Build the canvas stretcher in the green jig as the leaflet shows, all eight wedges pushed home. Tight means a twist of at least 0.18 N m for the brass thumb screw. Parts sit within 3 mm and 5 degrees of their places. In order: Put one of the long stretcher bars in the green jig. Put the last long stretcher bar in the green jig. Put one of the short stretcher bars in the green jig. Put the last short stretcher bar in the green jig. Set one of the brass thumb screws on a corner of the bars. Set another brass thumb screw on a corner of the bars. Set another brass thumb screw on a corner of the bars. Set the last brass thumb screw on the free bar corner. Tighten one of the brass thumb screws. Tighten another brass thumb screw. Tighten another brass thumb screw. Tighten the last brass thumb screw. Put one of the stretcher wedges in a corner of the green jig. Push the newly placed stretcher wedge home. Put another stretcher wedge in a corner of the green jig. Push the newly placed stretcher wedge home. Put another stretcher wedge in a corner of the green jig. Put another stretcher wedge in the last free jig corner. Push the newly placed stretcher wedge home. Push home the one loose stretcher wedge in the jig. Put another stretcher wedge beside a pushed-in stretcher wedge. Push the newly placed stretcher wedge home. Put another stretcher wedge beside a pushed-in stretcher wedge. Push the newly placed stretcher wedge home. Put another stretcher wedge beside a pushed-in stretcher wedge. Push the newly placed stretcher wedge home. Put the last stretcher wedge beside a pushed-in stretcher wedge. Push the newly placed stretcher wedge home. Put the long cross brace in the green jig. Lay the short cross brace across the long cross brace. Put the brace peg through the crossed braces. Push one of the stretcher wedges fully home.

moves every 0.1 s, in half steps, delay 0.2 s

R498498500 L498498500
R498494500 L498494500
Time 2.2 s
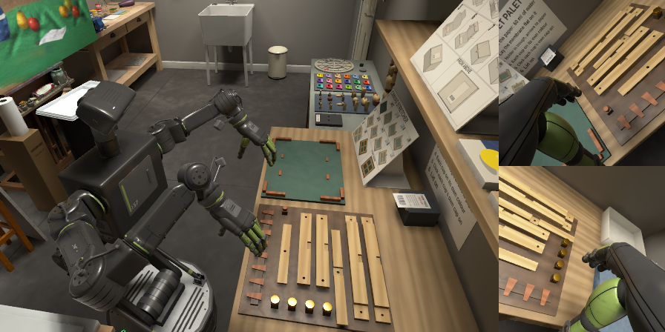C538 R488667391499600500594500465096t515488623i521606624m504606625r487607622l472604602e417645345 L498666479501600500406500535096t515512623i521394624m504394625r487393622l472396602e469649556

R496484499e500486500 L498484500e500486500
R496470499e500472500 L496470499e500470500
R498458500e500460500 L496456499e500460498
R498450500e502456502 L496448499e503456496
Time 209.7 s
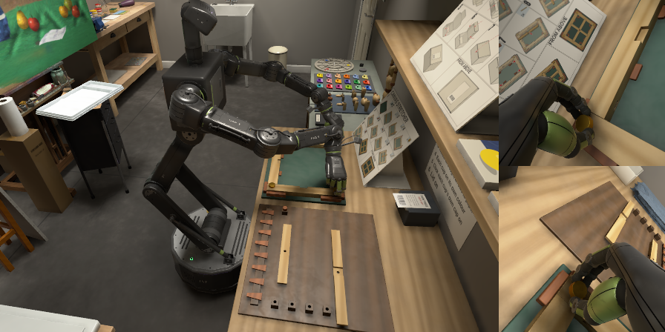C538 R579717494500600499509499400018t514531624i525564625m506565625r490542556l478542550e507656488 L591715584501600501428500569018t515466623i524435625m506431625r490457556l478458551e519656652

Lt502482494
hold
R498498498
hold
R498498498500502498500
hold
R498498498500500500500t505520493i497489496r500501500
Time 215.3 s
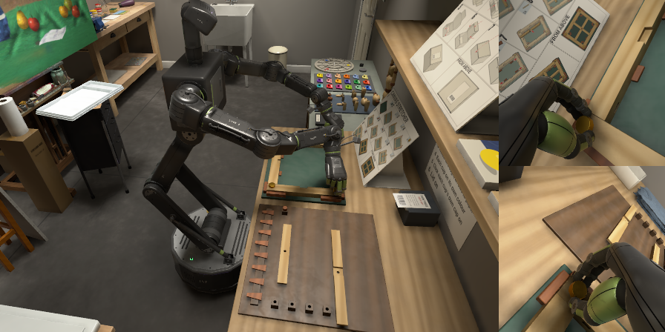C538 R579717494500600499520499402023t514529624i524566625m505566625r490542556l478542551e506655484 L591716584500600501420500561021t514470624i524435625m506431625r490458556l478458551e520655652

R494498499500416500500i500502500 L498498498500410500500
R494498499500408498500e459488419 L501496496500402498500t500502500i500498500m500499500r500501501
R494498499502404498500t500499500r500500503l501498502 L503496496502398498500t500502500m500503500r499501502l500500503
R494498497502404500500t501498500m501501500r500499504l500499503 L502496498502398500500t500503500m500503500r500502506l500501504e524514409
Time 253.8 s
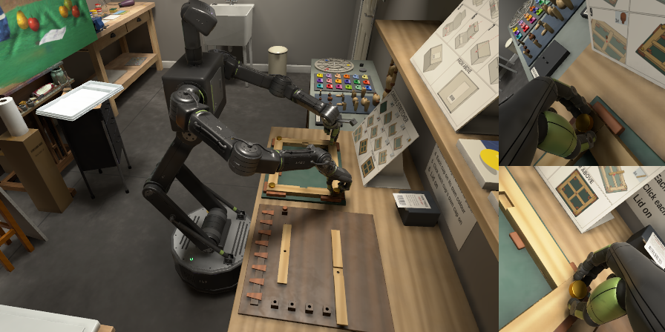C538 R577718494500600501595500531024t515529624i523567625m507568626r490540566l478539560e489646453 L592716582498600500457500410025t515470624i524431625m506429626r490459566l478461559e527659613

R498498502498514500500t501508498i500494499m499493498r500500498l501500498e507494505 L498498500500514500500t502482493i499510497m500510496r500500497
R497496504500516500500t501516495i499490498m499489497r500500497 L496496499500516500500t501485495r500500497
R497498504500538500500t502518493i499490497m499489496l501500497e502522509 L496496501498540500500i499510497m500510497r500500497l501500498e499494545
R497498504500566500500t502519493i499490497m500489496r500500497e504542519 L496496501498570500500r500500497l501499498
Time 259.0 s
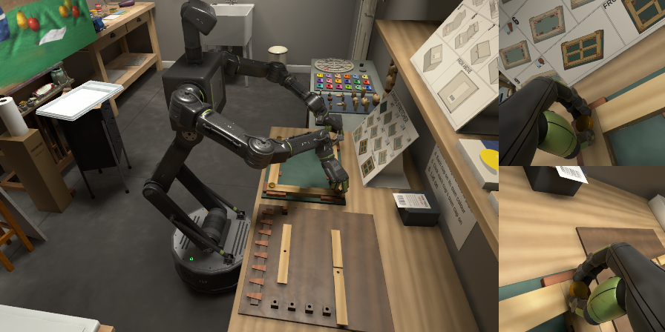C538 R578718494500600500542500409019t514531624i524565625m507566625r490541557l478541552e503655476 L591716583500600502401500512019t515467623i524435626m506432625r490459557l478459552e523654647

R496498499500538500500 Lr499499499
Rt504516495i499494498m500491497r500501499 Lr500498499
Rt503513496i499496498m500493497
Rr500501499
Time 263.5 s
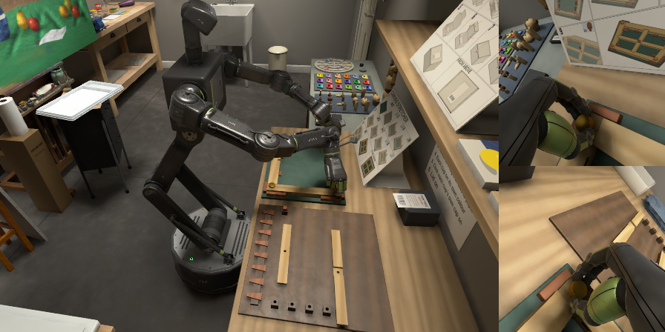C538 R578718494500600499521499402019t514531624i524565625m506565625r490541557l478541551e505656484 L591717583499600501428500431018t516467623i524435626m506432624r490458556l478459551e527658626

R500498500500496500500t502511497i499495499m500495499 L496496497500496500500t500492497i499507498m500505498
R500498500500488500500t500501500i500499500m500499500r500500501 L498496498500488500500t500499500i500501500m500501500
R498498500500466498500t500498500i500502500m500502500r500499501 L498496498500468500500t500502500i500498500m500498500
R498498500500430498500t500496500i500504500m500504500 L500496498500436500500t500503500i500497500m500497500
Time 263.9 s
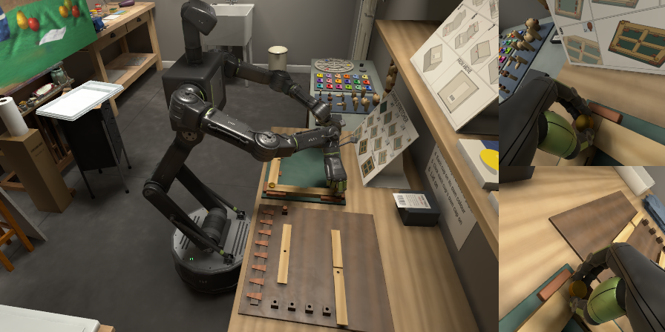C538 R578718494500600499522499402020t514531624i524566625m506565625r490542556l478541551e505656483 L592717583499600501429500429019t515467623i524434626m506432625r490458556l478458551e527658624

R496498499502402500500 L500498498500428500500
R494500497502390502500i500501500e451482407 L496498499500456500500i500498500
R493498497500388500500t500497500r500500502l500499501 L496496501
R492498498500388500500t500497500i501500500r500500503l500500503 L497496504500498500500
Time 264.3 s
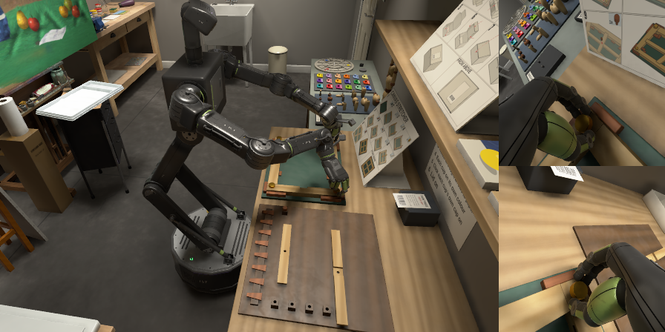C538 R578718494500600500570500429027t514527624i524569625m506569625r490541557l478541551e497654465 L592717582499600500463499407025t515470623i524431626m506428625r490458556l478458551e527658611

R496498501500396500500i500501500r500500504l500500503e469470451
R498496500502414498500r500499504l500500503
R498498498502432500500i499499500r500500502
R498498498502438500500r500500502l500500502
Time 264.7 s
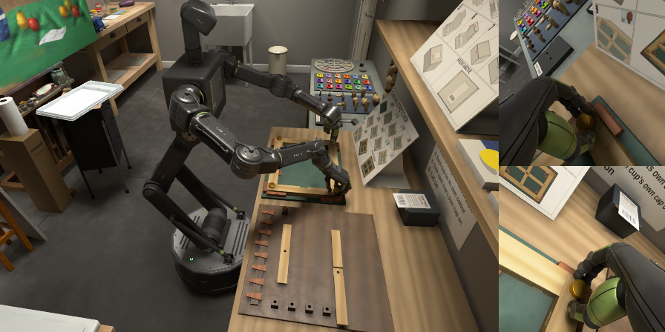C538 R577718494499600499600501500030t514525624i524570625m506569625r490541561l478541554e489649454 L592717582498600500465499406026t515470623i524430626m506428625r490458556l478458551e527658610

R498496500500452498500l500500501
R498496500500478498500
Rt501500500r500500502l500500501
hold
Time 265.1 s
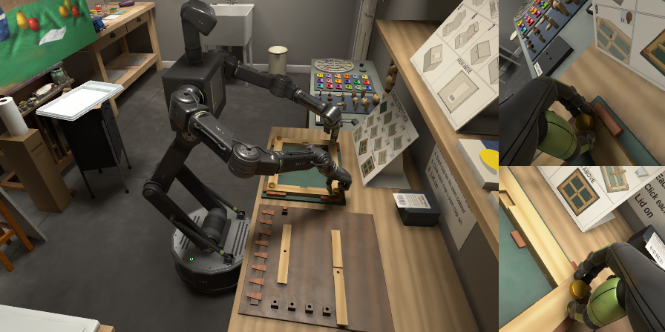C538 R577718493500600500592500538030t514524624i523570625m506569625r490541563l478541556e489648453 L592717582498600500465499406026t515470623i524430626m506428625r490458556l478458551e527658610

Rr500500502l500500502
R498498502m500501500l501498503
hold
Rr500500501l501499501 L497498504
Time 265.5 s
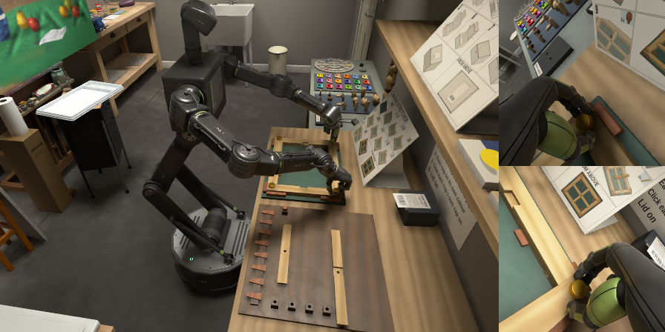C538 R577718493500600501592500538030t515524624i523570625m506569625r490540565l478540558e489648453 L592717582498600500465499406026t515470623i524430626m506428625r490458556l478458551e527658610

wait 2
Lt500503501m500502500r500502503l500501501
Lt500504501r500502506l500502505
Rt500504500i500495500m500495500 Lt500499502i500506500m501505501r500502509l501502509
R498496502500504500500 L498498502500506500500t500498501m501499501
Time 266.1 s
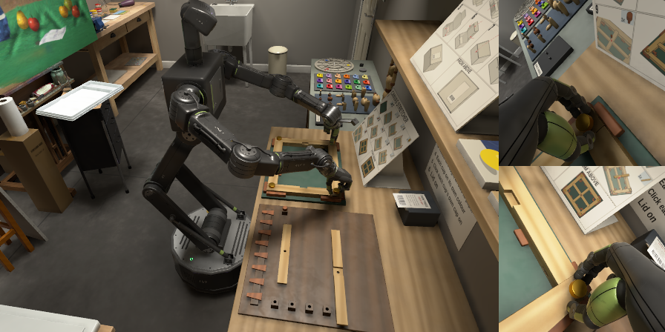C538 R577718493500600501592500538031t515524624i523570625m506570625r490540566l479539559e489648453 L592717582498600500465499406027t515472623i524430626m506429625r490459558l478459551e527658610

R498496502500510500500i500497500m500495500 L498498502500512500500t500496500i500506500r500500504
R498498502500514500500t500503501i500501500m500499500e506492503 L496498501500514500500i499503499m500502499l500500501
R498498502500514500500t500503500 L496498499500514500500t501492497i499505498m500507498r500499499l500500498
R496498501498514500500t500501500i500498499m500499499 L496498499500514500500t501485495i499509497m500510497r500500497
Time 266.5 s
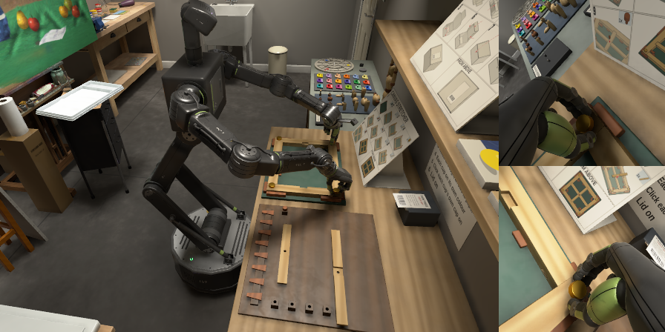C538 R577718494500600501594500534024t515528624i524567626m506566626r490540566l479539559e489647453 L592717583498600500460500408024t515470625i524434626m506429626r490460566l479461560e527658613

R496498501498514500500t500506498i500494499m500495498r500500499 L496496499500514500500t501487496l501500497
R498498502500514500500t501510497i499492498m500492497r500500497l500500497 L498496500500514500500t501486495i499510497m499508497r500500497
R497498504500516500500t501512496i499491498 L498496500498516500500t501485495i498511497m499509497r500500497l501499498
R495498503500532500500t502513496m500493498r500500497l501500497 L496496499498532500500t501487495i498509497m500508497r500500497l500500498e501494535
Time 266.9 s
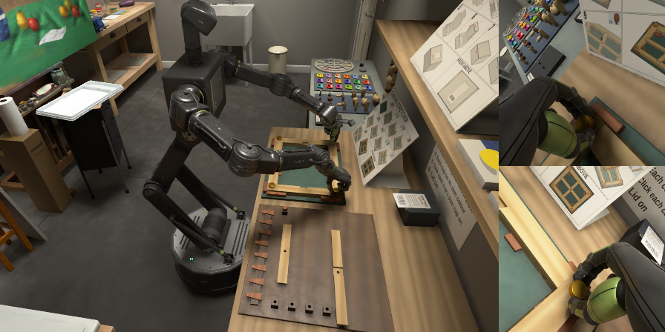C538 R577718494500600500597500524021t515530624i524566625m506566625r490540566l479539559e489647453 L592717583498600501451500413019t516467623i524435625m507432625r490460563l479461557e527658616

R497498504500544500500t502513496r500500497l501501498 L494496501500544500500t500490497i498507498m500507498r500500497l500500498
R497496504500532500500m499492497l501501498 L496496501500532500500r500500497l500500498
Rt503516495i498491497r500500497l500500498 Lt500488496i498508497l500499498
Rt503518494i498490497m499490496l500500498 Lt501486495i498509497m500508497r500499498l500499498
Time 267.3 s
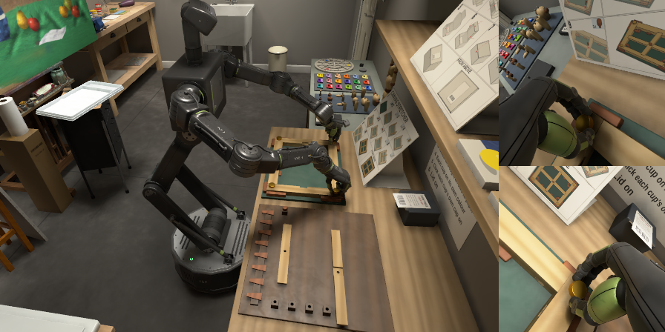C538 R577718494500600500600500500020t514530624i524565625m507565625r491540562l479540555e490648454 L592717583499600501431500427019t516467623i524435625m506432625r490460560l479460554e527658624

Rt504519494m500490496r499500497l500500498 Lt500490497i499507498m501506498r500499498l500499498
R498496502500498500500t503514496i499492498m500493498r500500498 Lt500492498i499506499m500505499
R498496502500492500500t501505499i500497499m500498499r500500501l500500501 L496496499500492500500t500497499i500502499m500502499r500500501l500500501
R496498501500482500500t500499500i500501500m500501500 L498496500500482500500t500501500i500499500m500499500r500501501
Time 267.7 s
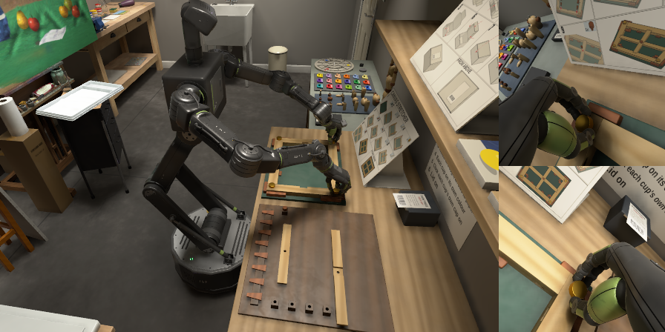C538 R577718494500600500600500498019t514531624i524565625m506565625r490540559l479540553e490648454 L592717583499600501430500429019t516467623i524435625m506432625r490459557l478459552e527658624

R496498499500466500500t500497500i500503500m500503500e503482496 L498496500500464500500t500503500i500497500m500497500
R496498499500450500500t500496500i500503500m500504500 L500496502498450500500t500503500
R498498500500444500500i500502500 L500498502500444500500
R498496500500462498500t500498500 L498498502500460500500
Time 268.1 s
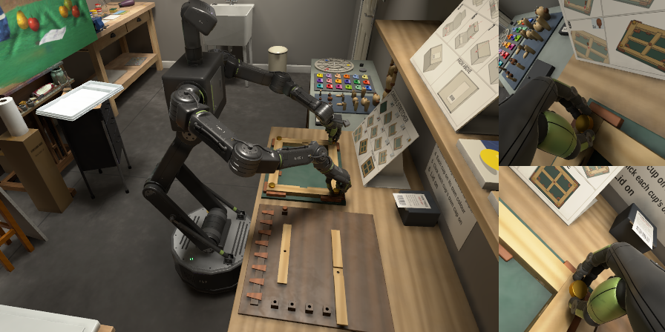C538 R577718494499600500599501517024t514529624i524568625m506567625r490540560l479540554e490646453 L592716582498600500445499417024t515469623i524432625m506429625r490460558l478459553e528658617

R498496500500484498500i500501500 L498498502t500503501m500502500r500500503l500500502
Rt500499500r500500502l500500502
Rt500498500r500501503 Lr500500502
Rt501502501i500496500m501497500r500500506l500499505 Lt500497500i500504500m501501500r500500506l501502505
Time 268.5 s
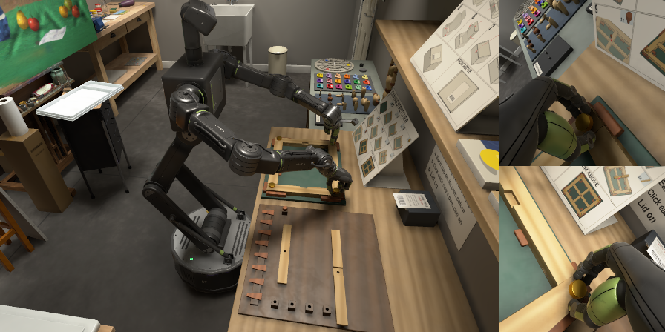C538 R577718493500600501592500539028t514526624i524569625m506569625r490540560l479540554e489646453 L592717582498600500465499406027t515472624i524431625m506429626r490460560l478459554e527657610

R498498502500506500500t501503501i500495500m501495500 L498498502500504498500t500495500i500505500m501500500
R498498502500512500500t501504500i500495500 L496498501500510500500i500505500
R498498502500514500500i499499500m500499500 L496498501500514500500t500498499i499502499m500503499l500500501
R498498502500514500500t500505499i499497499m500498499r499500499 L496498499500514500500t501492497i499504498m500506498r500499498l500499498
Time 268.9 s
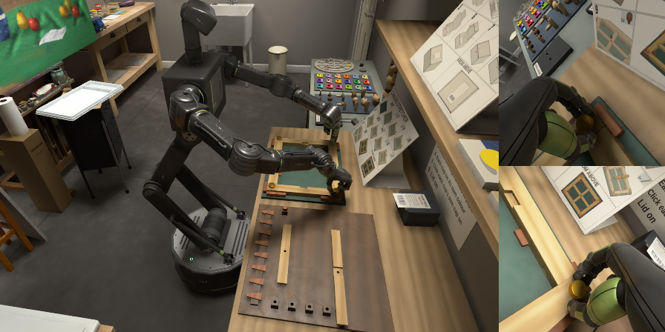C538 R577718493500600501593500536024t515528625i524567626m507567625r491540566l479539559e489646453 L592717583499600500463500407023t515470624i524433626m506430626r491460566l479461559e527658612

R498498502500514500500t501512497i499494498m499495498r499500497l500501498 L496498499500514500500t501490497i499506498m500507498r500500497l501500497
R498498502500514500500t502519494i499490497m499491496r500500497l501500497 L496498499500514500500l501500497
R498498502500514500500r500500497l501501497 L498496500500514500500t500490497i499507498r500500497l501500497
R498498502498514500500t502513496i499492498m500493498r500500497l501501498 L498496502500516500500t500489497i499509498m499507498r500500497
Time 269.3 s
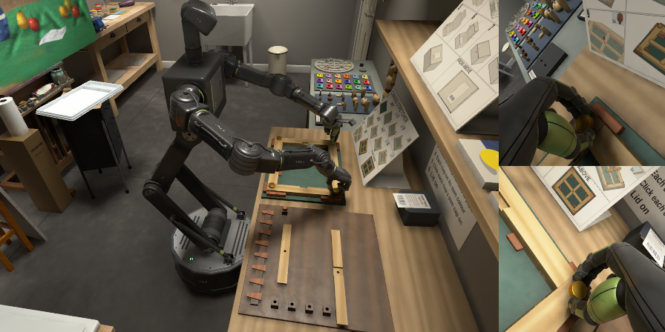C538 R577718494500600501596500526020t515530624i524565625m506566625r490540564l478540558e489646453 L592717583498600500454500411020t516467623i524434625m507432625r491460564l479461557e527658615

R497498504498536502500r500500497l501501498e502516509 L498498502500534500500i499508498l500500498e501494537
R497498504500564500500r500500497l500500498e501548518 L496498501500558500500t500491497i499507498m500506498r499500497l500500498
R498498502500580500500r500500497l500500498e506560532 L496496501498572500500l500500498
R500498502500596500500t502515496i498492498m500492497l500500498 L496498501498584500500r500499497l500499498
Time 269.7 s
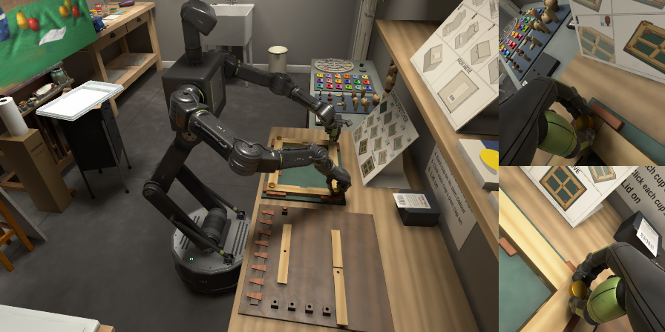C538 R577718494499600500600501505019t515531624i525565625m506565625r490540561l479540555e489650455 L592717583499600501436500423019t516467623i524435625m506432625r491460561l479461554e527657624

R500498502500602500500t502517494i498490497m500491496r500501497l500501498 L496496501500588500500
R500498502498568500500t503519493i498490497m500490496l500501498 L496496501500560500500
Lt500490497i499505499r499499499l500499499
Rr500501499l500501499 L496496499
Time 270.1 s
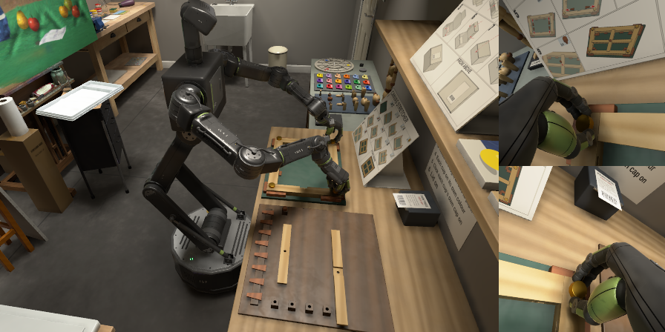C538 R578718494500600500581500441019t513531624i524564625m506565625r490541558l478541552e495658465 L591716583500600502404500473019t516468623i524435625m506432625r491459558l479460552e525656639

Lt499488496i499506498m500506498r499499499
R498498500500506500500 L498496500500506500500t499485495i498508498m500508497r500499499l500499499
R498498500500536500500t505520494r499502499 L498498500500534500500t499484495i498509498m500509497
R500496502500560500500 L496496501498560500500t499483494i498510497m500510496r500498499
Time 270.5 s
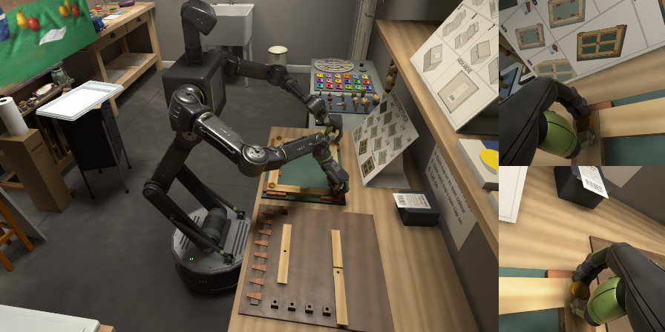C538 R578718494500600500578500438019t513531624i524564625m507565625r490542556l478542551e496658466 L591716583500600502403500477019t516467623i524435625m506432625r490459557l478459551e524656640

R500496502500546500500 L496496501498546500500
hold
Rt507520493m499490496
hold
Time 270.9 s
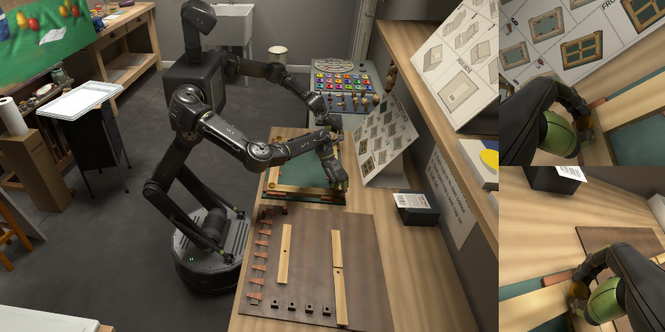C538 R578718494500600500556500417019t513531624i525564625m507565625r490543556l478542551e499659473 L591716584500600501400500507018t516467623i523435625m506433625r490457556l478458551e522655646

hold
L498496500500502500500
R498498500500520500500e514494521 L498496500500520500500e500488508
R500498500500554500500 L496496501500552500500
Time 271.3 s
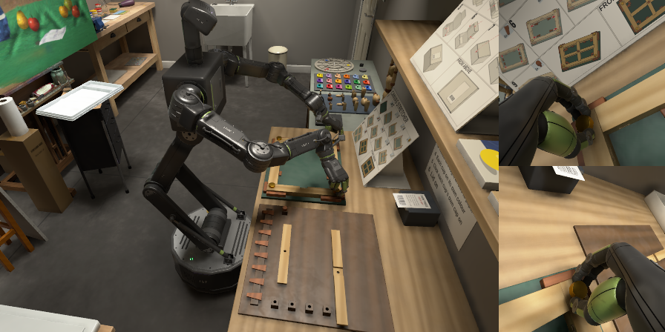C538 R578718494500600500556500417019t513531624i525564625m506565625r490543556l478542551e499659473 L591716583500600501400500507018t516467623i523435625m506433625r490457556l478458551e522655646

R500498500500558500500 L497496504500558498500
R498498502500532500500t509520493 L498496502498532498500
L498496500t496483494m500509497
hold
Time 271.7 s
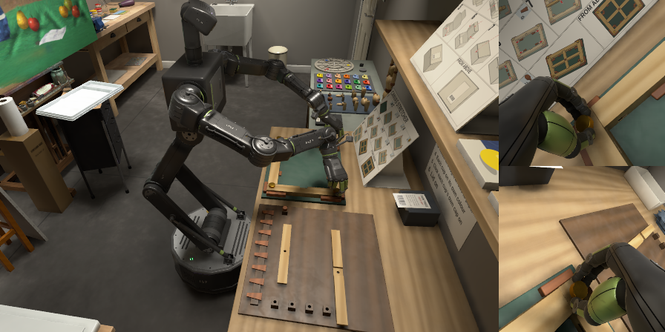C538 R579718494500600500528500404018t512531624i524563625m506565625r490543556l478542551e504659482 L591716584501600501407500537018t518467623i523435625m506433624r490457556l478458551e521652651

hold
hold
hold
L496496497t494483494i499509498
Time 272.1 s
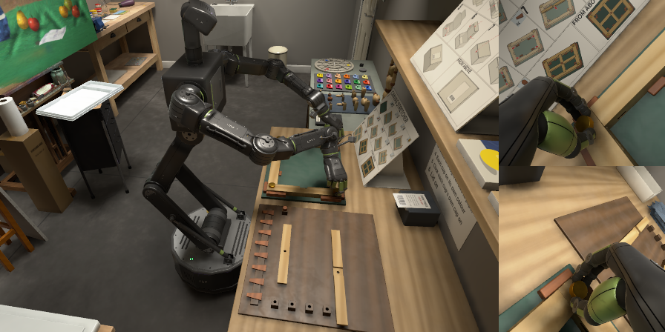C538 R578718494500600500527500404018t513531624i525564625m506565625r490543556l478542551e504659482 L591716584501600501407501538018t517467623i523436625m506433625r490457556l478458551e521652651

Rt510520493i497490497 L496496497502502500500
hold
hold
L498496500500500500500
R498498500500506500500
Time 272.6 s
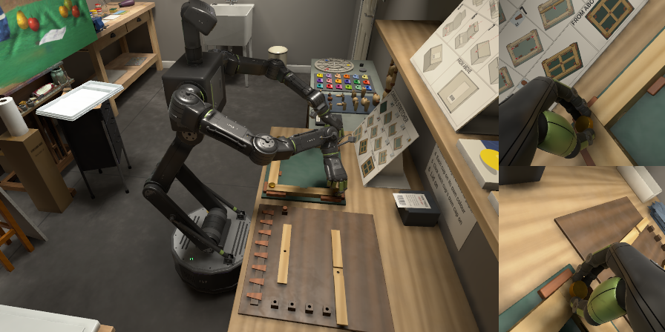C538 R578718494500600500527500404019t513531624i524564625m506565625r490543556l478542551e504659482 L591716583501600502408500538017t516467624i523436625m506433625r490457556l478458551e521652651

R500496498500534500500t511520493
R500496498500560500500
R498498500498548500500
R498498500498522500500
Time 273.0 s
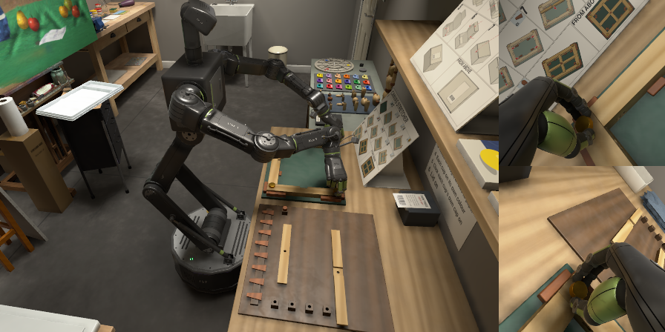C538 R579718494500600500505500400019t513531624i524564625m506565625r490543556l478542551e507658490 L591716583501600502407500538017t516467624i524436625m506433625r490457556l478458551e521652650

R496498499500506500500
Rt503518494m499489496 Lt494483494i499507498
Rt500514496i499493498m500491497 Lt495486495i499506498m501507497
R494498499500498500500t500505499i499497499m500496499 L498498500500498500500t498495498i500502499m500503499
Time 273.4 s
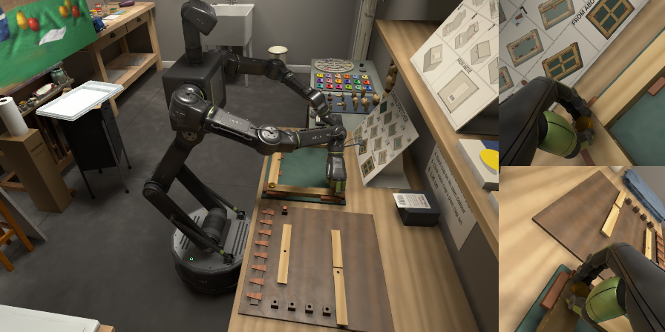C538 R579718494500600499496499400016t521533623i523563625m506566625r490543556l478542551e508657494 L591716583501600502407500538017t516467624i524437625m506433625r490457556l478458551e521652651

R494498499500494500500t500499500i500501500m501501500 L498496500500494500500t500501500i500499500m500499500
R494496499t500497500i500503500m500503500 Lt500503500i500497500m500497500
R494496499500498500500t500496500i500505500m500505500 L496496499500498500500t500504500i500495500m500495500
R496494499t497491500i500508500m500507500r500499502l500500502 L496492499t499509500i500492500m500493500r500501502l500501501
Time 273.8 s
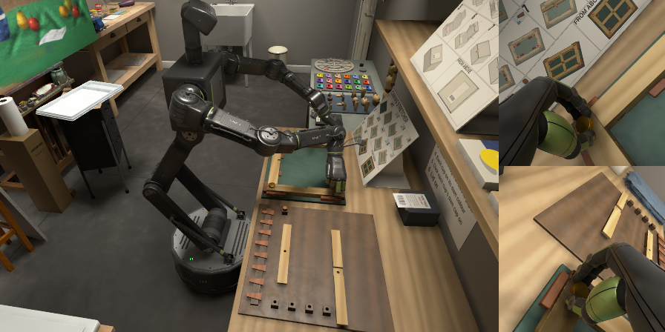C538 R579717494500600499499499400021t521531624i524565625m506567625r490543556l478542551e508657493 L591716583500600502406500535021t516470624i524435625m506431625r490457556l478458551e521652650

R496488499t495492500m500504500r500498506l501498505 L498488500i500494500m500496500r500502506l501502505
R498478500i500504500m500501500r500499504l501496505 L498480500m501500500r500502504l500502504
R498472498t497498500r501497504l501498505 L496472497r500503504l501502506
R496464497r500498504l500500503 L496462497r500502504
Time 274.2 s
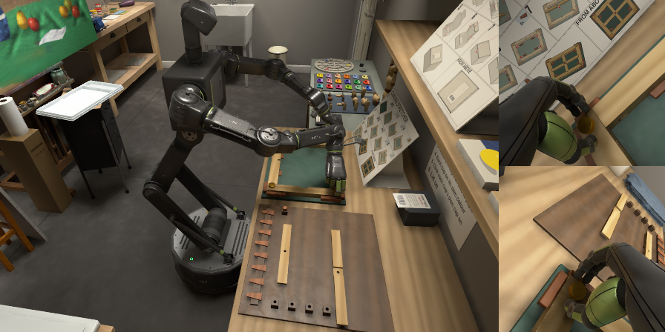C538 R579715494500600499499499400035t517522624i524572625m506573625r490541560l478540555e508657492 L591714584500600501406500535036t515478624i524428625m506426625r490459560l478460554e522651651

R496456499500498500500l500500503 L496458499l501500504
R490466500502478498500t499500500r500500502e494488458 L482468501500504500500l500500502
R480482498504454499500r500501502 L464484499500510500500r500500502
R472492497504444499500 L445492498500518500500r500499501e486492528
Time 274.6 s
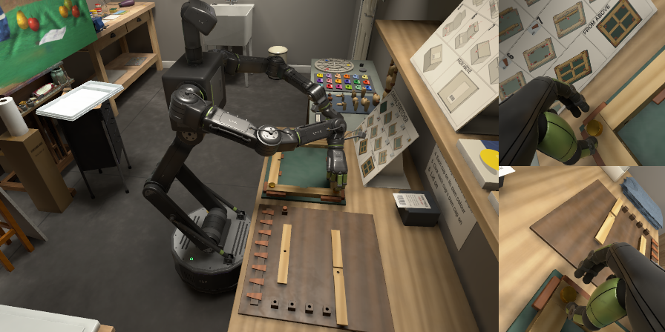C538 R579708495501600499506499400036t516522624i524572625m506572625r490539564l478539559e507654486 L590707583501600501407500536036t515478624i524428625m507427625r490461564l479461559e521648653

R472494499505442497500 L431494497500524500500r500499501e481490537
R472492499505442497500 L417490498500530500500r500499501e476490542
R472490499505442497500 L404490500500538500500e471490545
R472490499505442495500 L396490500500544502500
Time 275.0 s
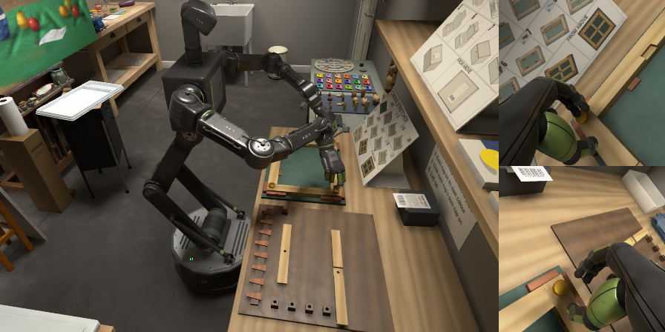C538 R573707494502600503547502412036t515522624i524572625m506572625r490540566l478539559e498655468 L576705583501600501414501551036t515478624i524428625m507427625r490460566l478461559e517646661

R472492499505442495500 L392488499500546502500
R472490499505442493500 L393490498500544502500
R470490498507442493500e442486440 L398492499500540500500
R468492498507444493500e442482444 L413492499500534500500
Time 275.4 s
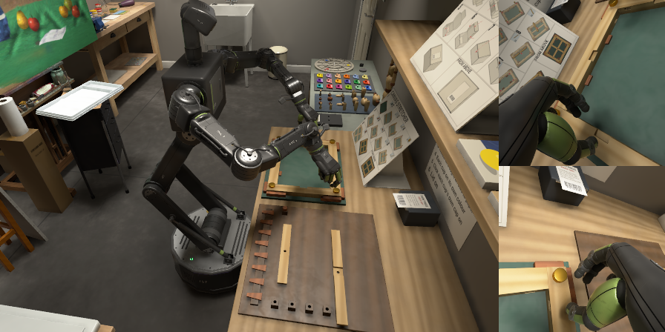C538 R567705495503600507580502441036t515522624i524572625m506572625r490540566l478539559e487655454 L554703583502600501436500576036t515478624i524428625m507427625r490460566l478461559e509644671

R468490496506444491500 L427492500500526502500
R466490497506444489500 L443494499502518502500
R466488497506444489500 L458494498502514500500
R462488497507444487500 L476496499500508500500
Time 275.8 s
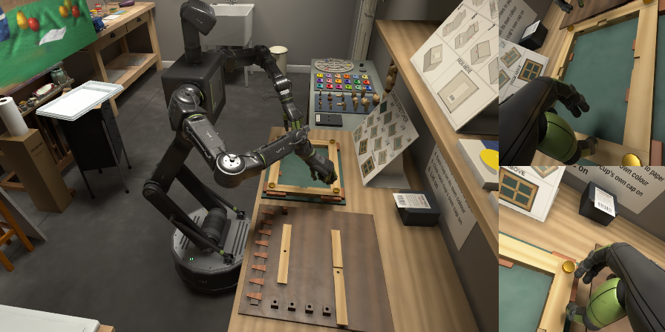C538 R560703494505599514598498479036t515522624i524572625m506572625r490540566l478539559e474651443 L538702583502600501452500588036t515478624i524428625m507427625r490460566l478461559e505643675

R460490498509444487500
R458490498509444487500
R458488498507444485500
R456486498507448483500
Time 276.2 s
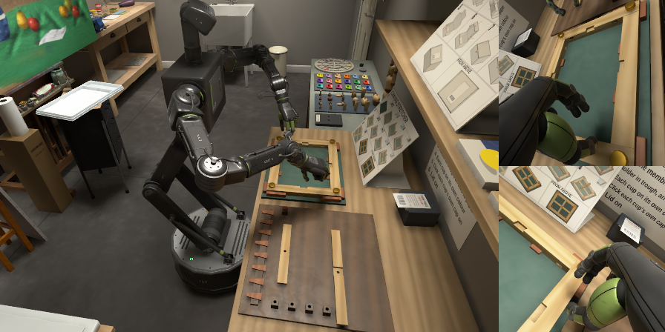C538 R552701494506597521597489521036t515522624i524572625m506572625r490540566l478539559e462647436 L535702583502600501456500590036t515478624i524428625m507427625r490460566l478461559e504643676

R456486498509452483500
R451486499510452482500
R445486498510450480500
R439484498508448477500
